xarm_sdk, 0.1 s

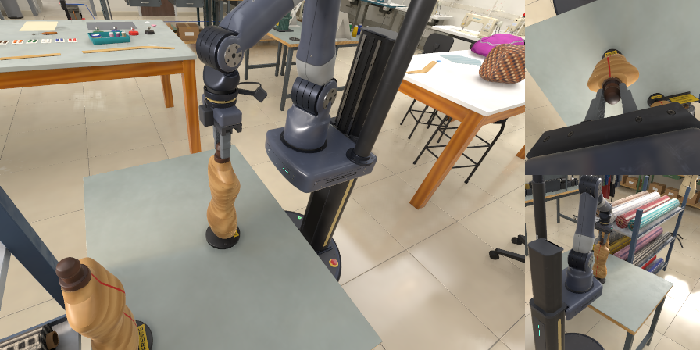R 399 113 1079, 0 0 -100, -5 100 0, 28. Base. Camera 576 607 1448, -40 -65 -65, -89 45 9
arm.set_servo_cartesian([398.7, 113.3, 1078.6, -179.9, -0.2, -177.2])
arm.set_gripper_position(214)
base.move(0.0, 0.0, 0.0)

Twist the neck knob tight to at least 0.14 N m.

arm.set_servo_cartesian([398.4, 113.2, 1078.5, -179.8, -0.2, -200.7])
arm.set_gripper_position(0)
base.move(0.0, -0.2, 0.0)
